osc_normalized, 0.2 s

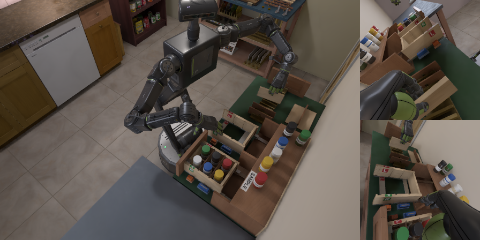R 408 -256 265, 0 0 -100, 48 88 0, 96, tips 15 -12 123, 21 106 124, 4 106 125, -13 107 122, -28 104 102. L 405 336 132, -1 0 -100, -28 96 0, 6, tips 18 -38 125, 21 -59 124, 5 -59 125, -10 -40 66, -21 -39 60. Base. Camera 823 -783 1213, -46 40 -79, 66 75 -1

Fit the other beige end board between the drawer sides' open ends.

[-0.002, -0.001, 0.001, 0.000, 0.000, 0.000, -1.00, 0.000, 0.000, 0.000, 0.000, 0.000, 0.000, 0.000, 0.000, 0.000, 0.000, 0.000, 0.000, 0.000, 0.000, 0.000, -0.045, -0.254, 0.099, -0.002, 0.017, 0.218, 1.00, 0.000, 0.000, 0.000, 0.000, 0.000, 0.000, 0.000, 0.000, 0.000, 0.000, 0.000, 0.000, 0.000, 0.000, 0.000, 0.000, 0.000, 0.000]
